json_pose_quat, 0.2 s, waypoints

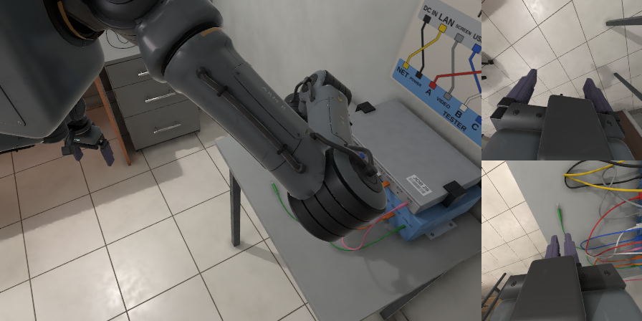R 216 -456 922, 9 4 -100, 46 -89 1, 13. L 220 120 821, 0 0 -100, 0 -100 0, 94. Base. Camera -342 -443 1604, 63 12 -77, 19 -98 1
{"right": {"position": [0.216, -0.456, 0.922], "rotation": [0.007, -0.970, -0.239, -0.049], "gripper": 0.013}, "left": {"position": [0.220, 0.120, 0.821], "rotation": [0.000, -1.000, 0.000, 0.000], "gripper": 0.094}, "base": [0.000, 0.000, 0.000]}

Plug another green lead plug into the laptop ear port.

{"right": {"position": [0.218, -0.450, 0.923], "rotation": [0.011, -0.966, -0.254, -0.049]}, "left": {"position": [0.220, 0.120, 0.820]}}
